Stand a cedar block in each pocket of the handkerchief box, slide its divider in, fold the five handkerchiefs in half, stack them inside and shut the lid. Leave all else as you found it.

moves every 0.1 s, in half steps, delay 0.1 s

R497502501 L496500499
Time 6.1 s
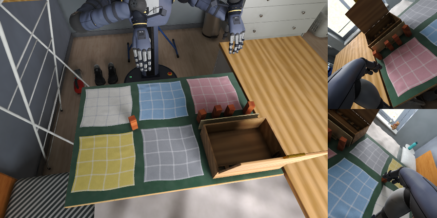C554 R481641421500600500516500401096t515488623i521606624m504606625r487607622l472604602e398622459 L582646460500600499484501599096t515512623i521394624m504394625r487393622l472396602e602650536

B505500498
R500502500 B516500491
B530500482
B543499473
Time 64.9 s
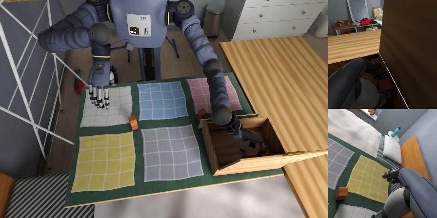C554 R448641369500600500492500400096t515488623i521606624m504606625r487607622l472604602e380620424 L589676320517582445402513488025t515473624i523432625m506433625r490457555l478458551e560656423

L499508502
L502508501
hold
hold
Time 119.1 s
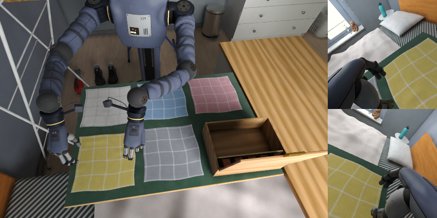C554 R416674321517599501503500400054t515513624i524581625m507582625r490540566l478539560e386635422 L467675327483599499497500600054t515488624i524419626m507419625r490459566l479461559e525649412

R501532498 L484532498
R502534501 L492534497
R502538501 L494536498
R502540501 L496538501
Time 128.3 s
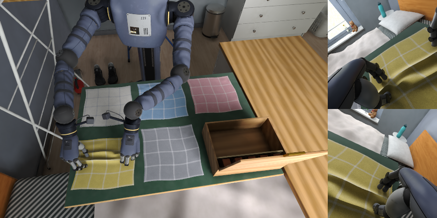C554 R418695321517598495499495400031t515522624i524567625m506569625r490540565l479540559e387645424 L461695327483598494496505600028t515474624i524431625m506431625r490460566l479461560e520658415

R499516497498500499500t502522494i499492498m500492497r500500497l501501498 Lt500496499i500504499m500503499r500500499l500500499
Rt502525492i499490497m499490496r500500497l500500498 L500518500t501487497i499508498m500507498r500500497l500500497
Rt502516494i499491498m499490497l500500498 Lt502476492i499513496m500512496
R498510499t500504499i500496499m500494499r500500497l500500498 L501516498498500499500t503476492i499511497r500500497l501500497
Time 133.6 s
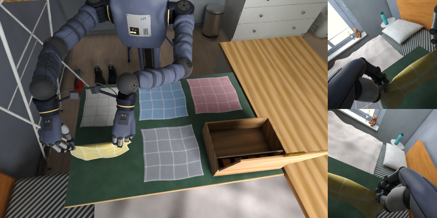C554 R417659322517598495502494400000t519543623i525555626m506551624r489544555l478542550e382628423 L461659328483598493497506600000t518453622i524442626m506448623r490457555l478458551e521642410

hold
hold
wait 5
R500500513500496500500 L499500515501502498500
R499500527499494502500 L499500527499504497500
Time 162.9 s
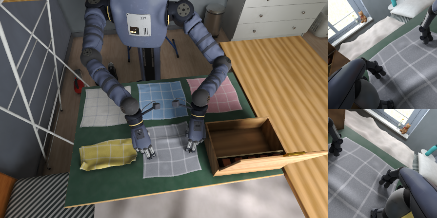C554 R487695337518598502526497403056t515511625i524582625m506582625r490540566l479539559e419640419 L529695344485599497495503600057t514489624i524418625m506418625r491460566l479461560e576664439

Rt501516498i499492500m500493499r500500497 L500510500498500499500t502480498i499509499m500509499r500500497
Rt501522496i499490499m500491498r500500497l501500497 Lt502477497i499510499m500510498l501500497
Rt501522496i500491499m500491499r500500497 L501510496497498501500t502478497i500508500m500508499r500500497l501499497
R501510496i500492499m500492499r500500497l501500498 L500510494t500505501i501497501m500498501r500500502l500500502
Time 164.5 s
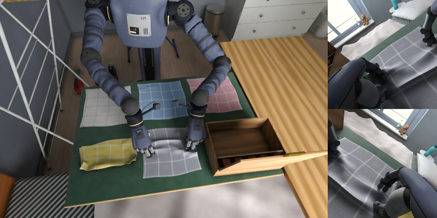C554 R487695336518598500525495403032t515523624i524570625m507570626r490540566l479539560e418640419 L529695344485599493495506600023t516468623i524431625m506431625r490460564l479461558e576664440

Rm500501500 Lt499515502r500500502
Lt499514502
Rt500496500m500500499 Lt499514502
hold
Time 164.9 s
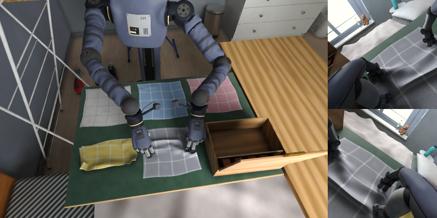C554 R487695336518598500525495403035t515520625i524570625m507571626r490540566l479539560e418640419 L529695344485599493495506600031t516474624i524430626m506427626r490460566l478461559e576664440

Rt500497500 Lt498513501m500502500
Rt500498501 Lt498513501m500503499
L499506504t498513501m500503499
Rt500499501 L499498504t498513501m500502499
Rt500499500 L499492502501500496500
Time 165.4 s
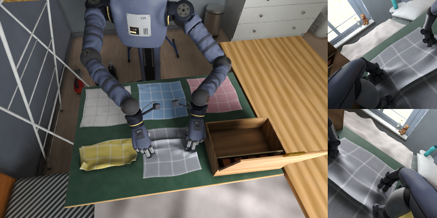C554 R487695336518598500525495403035t515521625i524570625m507570625r490540566l479539560e418640419 L529695344485599493495506600035t515479625i524430626m506429625r490460566l478461560e576664440

Rt499500500 L501486498501500496500t499506500
Rt500501500 L499484496501502496500t501499499i500496500m500496500
L501490496503502497500t501495499
L501496496t501494500
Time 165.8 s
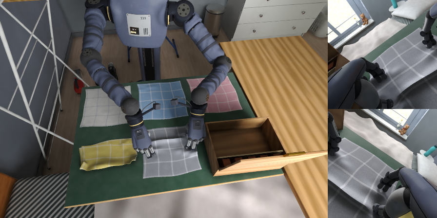C554 R487695336518598500525496403034t515521625i524570625m507570625r490540566l479539560e418640419 L529692344487599495496505600044t514487625i524428626m506428625r490460566l478461560e576663438

Rt500501500 L503496492503500497500t501496500
Rt501502500 L503498492503502497500i500499500
L502498494503502497500
Rt501503499 L501500496t500499500
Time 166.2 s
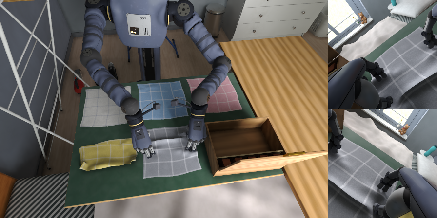C554 R487695336518598500525496403034t515521625i524570625m507570625r490540566l479539560e418640419 L530692343489599497497502600042t515482625i524425626m506425625r490460566l478461560e575662437

hold
L499502497
Rt501503500
hold
L500500500
Rt500503500
L502502507
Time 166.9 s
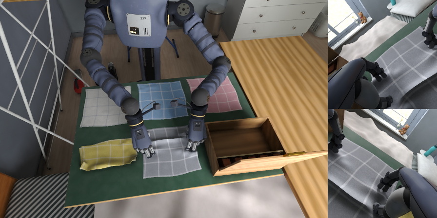C554 R487695336518598500525496403033t515522624i524570625m507570625r490540566l479539560e418640419 L530691342489599498497502600041t515481625i524425626m506425625r490460566l478461560e574661436

L502506511
L504508514
Rt500503499 L504508512
L502510507
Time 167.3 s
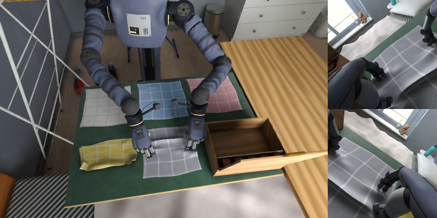C554 R487695336518598500525496403033t515523625i524570625m507570625r490540566l479539560e418640419 L530692344489599498497502600041t515481625i524425626m506425625r490460566l478461560e575662438

L499512502
L500514500
L500514500
hold
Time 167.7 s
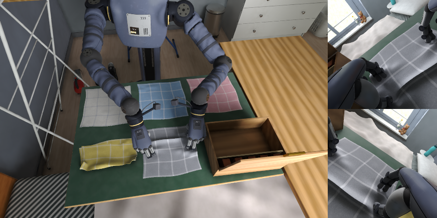C554 R487695336518598500525496403031t515524624i524570625m507570625r490540566l479539560e418640419 L530694346489599498497502600041t515481625i524425626m506425625r490460566l478461560e576663439

Rt500502500
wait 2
L501504498
L501506498
Rt500501500
Rt500501501
Rt500500501 L498508499t500496500i500502500m500501500
Lt501490498i499505499m500504499r500499498l500500498
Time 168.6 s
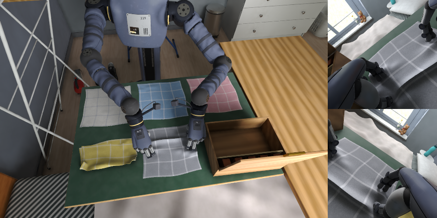C554 R487695336518598500525495403031t515524624i524570625m507570625r490540566l479539560e418640419 L530695346489599498497502600041t515481625i524425626m506425625r490460566l478461560e576663439

Lt502483497i499509498m500508498r500500497l501500497
Rt500499500 L501508498498500499500t502479495i499510498m500509497r500500497
Lt501486497i500506499m500506499r500500497l501499497
L501506498t499505501i501497501m500498501r500500503l500500502
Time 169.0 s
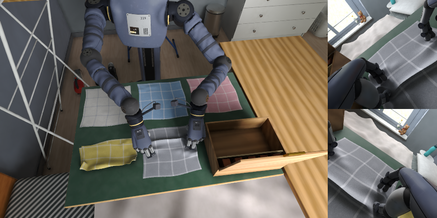C554 R487695336518598500525495403031t515524625i524570625m507570625r490540566l479539560e418640419 L530696346490599497497502600017t516466621i523435624m506434623r490460563l479461557e576663439

Rt500499500 Lt499504502i500499501m500500502r500500502l500500502
L500506500t500497500i500502500m500503501r500499499l500500499
Lt501490497i499507498m500506499r500500497
Lt501489497i500507498m500506498r500500497
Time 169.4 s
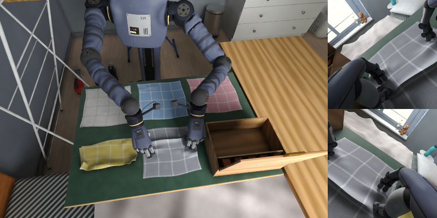C554 R487695336518598500525495403031t515524625i524570625m507570625r490540566l479539560e418640419 L530696345490599497497503600015t516465622i523435624m506435624r490460563l479461557e576664439

Lt500496500i500503500m500504500r500500497l501499498
Rt500498499 Lt499504502i500499501m500500501l501499498
L499506502t499507503r500500497l500499498
Lt499506502i500499501m500500501r500499498l500500498
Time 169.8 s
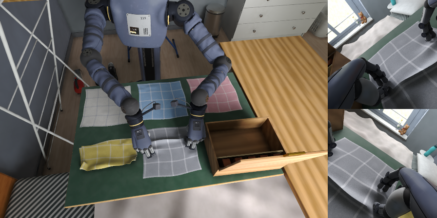C554 R487695336518598500525495403031t515524624i524570625m507570625r490540566l479539560e418640419 L530696345490599496497503600006t516460621i523439624m506438623r491460560l479460554e576664439

Lt500506502i501499501m500499502r499499499l500500499
R500504500t500502500i500499500m500499500r500500499 Lt499507502i501499501r499499501l500500501
Rt500506499i499496499m500497499r500501498l500501498 Lr500500503l500500503
R500506500t501512498i499494499m499494498r500500497l501500497 Lr500500503l500501503
Rt501518496i499491498m499491497r500500497l501500497 Lr500500503l501501503
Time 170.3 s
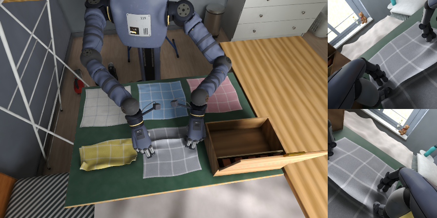C554 R487695336518598500525495403027t515526623i523568625m507569624r490540565l479539559e418640419 L530696345490599496497503600010t515463622i524437625m506439624r490459560l478460555e576664439

R501506498t501515496r500500497l501501497 Lr500500502
Rt500509498i500495499m500494499r500500497l501500497 L499510502t500505501r500500502l500500502
R502504501t499486504i501507502m501506503r500500502l500500502
R500500500m501509504r500500502l500499503 L500500500500500500500t500505502r500501501
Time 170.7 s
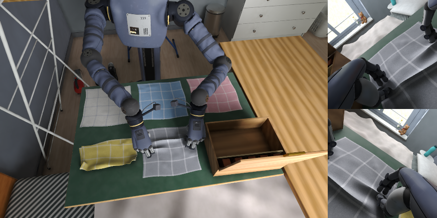C554 R487696336518598500525495403004t516541620i523560623m506562622r491540561l479539555e419640419 L530696345490599496497503600011t516464622i524437625m506439624r490459563l479460557e576664439

Rm501510505
Rt499490502m500509503r500500502l500500502 L501502498r500500501
Rt499492502m500508503 Lr500500501
hold
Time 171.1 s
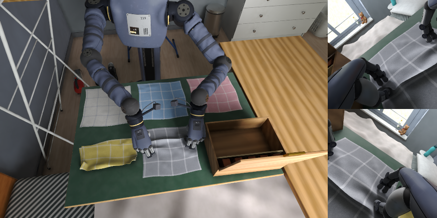C554 R487695336518598500525495403025t515528624i524568625m506568625r491540564l479539559e419640419 L530695345490599496497504600014t516466624i524437625m506438625r490460564l478460558e576663439

Rt499494501r499500501l500500501 Lt499504500i500499500m500499500r500500502l500500501
Rt499494501 Lt499508500i500496500m500496500
Lt499510501
Lt499500501i500504500m500504500l501501501
R500504500t499494500m500504501 Li500504500m500504500
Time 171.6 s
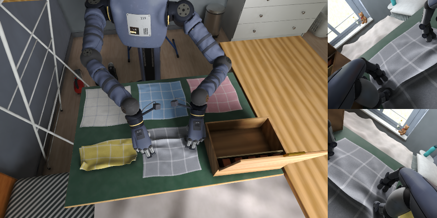C554 R487695336518598500525495403028t515526625i524568625m506570626r490540566l479539560e419640419 L530695345490599496497504600020t515469623i524434625m506435625r490460566l478460559e576663439

R500498500 Li500504500m500504500
R500492500m500503500 Lt500496500i500504500m500504500
R501486498499500502500t500501500m501500500 Lt500496500i500504500
R501484498t501504500m500496499 Lt500495500i500504500m500504500
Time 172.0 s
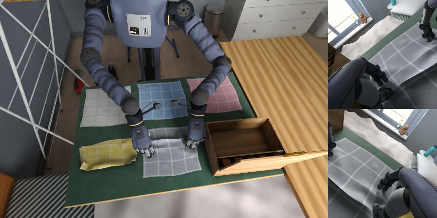C554 R487694336518598500525495403035t514521625i524568625m506573627r490540566l479539560e418639419 L530695345490599496497503600014t515468624i524439625m506440625r490460566l479461560e576663439

R502488501501498503500t501498500i500506500m500502499 Lt500494499i500505500m500504500
R499492502501498503500i500507500 Lt500497499i500505500m500504500
R499494502501500504500 Lt500498499i500505500m500504500
R497496503501500504500 Li500505500m500504500
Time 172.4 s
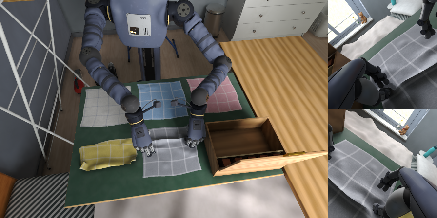C554 R487691337516599500526496404038t515520625i524572625m507573626r490540566l479539560e418638419 L530695345490599497497503600007t515467625i524445625m506445625r490460566l479461560e576663439

R498496506501498504500 Li500505500m500504501
R495498507501498504500 Lt500499500i500505499m500504500
R495498507 Li500505499m500505500
R496498505501500503500 Lt500495499i499502499m500502499
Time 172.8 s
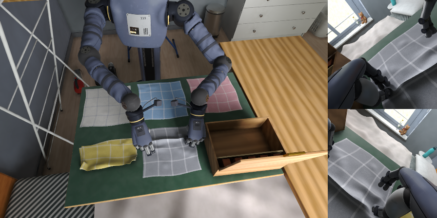C554 R487691338513599500527497404041t515519625i524575625m507575625r490540566l479539560e417636418 L530695345490599496497503600002t515466624i524451625m506449625r490460566l479461560e576663439

R496498505501500504500 Lt501487496i498505498m500504497r500500497l500499498
Lt502479493i497508497m499508495l501500497
Lt502477492i497508496m499510495r500500497
Lr500500497l501500497
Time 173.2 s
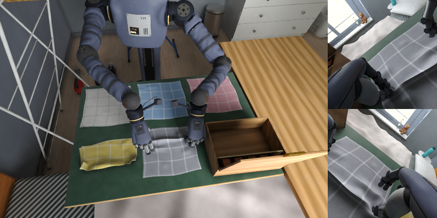C554 R486690339510599501527498404041t515519625i524575625m507575625r490540566l479539560e416636418 L530695345490599496497504600000t515466624i524453625m507450625r490460564l479461558e576663439

Lr500500497
Lr500500497l500500498
R501502498 Lr500500497l500500498
R501506498 Ll500500498
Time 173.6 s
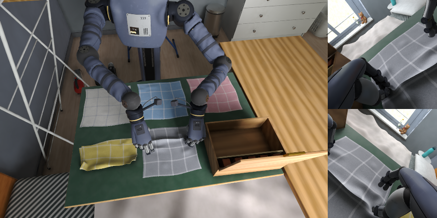C554 R486690339510599501527498404041t515519625i524575625m507575625r490540566l479539560e416636418 L530695345490599496497503600000t515465624i523451625m508452625r490460561l479461555e576663439

R501510498 Lr500499497l500499498
R501514498 Ll500499498
R501516498
R500516500 Lr499499498l500499499
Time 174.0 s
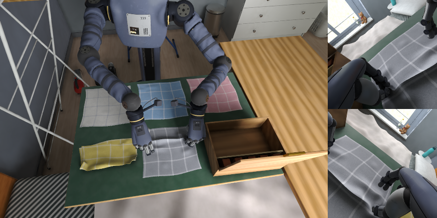C554 R486692338510599501527498404041t515519625i524575625m507575625r490540566l479539560e417637418 L530695345490599496497503600000t515465624i523451625m508452625r491459558l479460552e576663439

R500514500
R501514498 Lr499499499l500499499
R501510498 Lr500498499
hold
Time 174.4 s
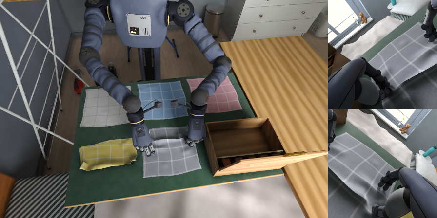C554 R486695338510599501527498404041t515519625i524575625m507575625r490540566l479539560e418638419 L530695345490599496497503600000t515465624i523451625m508452625r490458556l478459551e576663439

R500504500 Li497511495
hold
Rt500501500
hold
R500506500 Li496511496
hold
R500508500
Rt500504500i500498500m500498500 Lt502478492
